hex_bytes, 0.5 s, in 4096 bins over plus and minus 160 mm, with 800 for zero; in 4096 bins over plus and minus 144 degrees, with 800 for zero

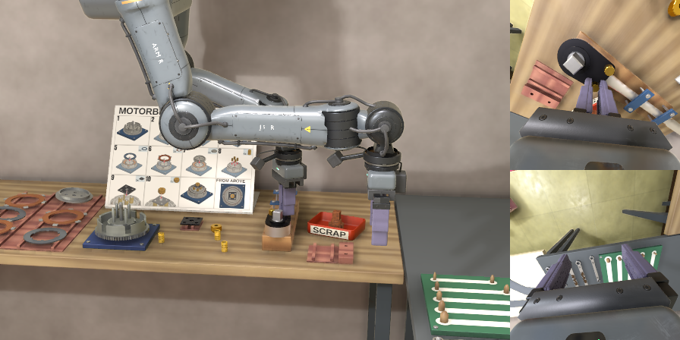R 236 558 1451, 0 100 0, 11 0 99, 94. L 81 689 1928, -1 100 0, -33 0 94, 14. Base. Camera 775, 0 29 96, 100 0 0

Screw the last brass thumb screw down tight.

8008008008008008000008028048047FE7F8B54FFC800800800
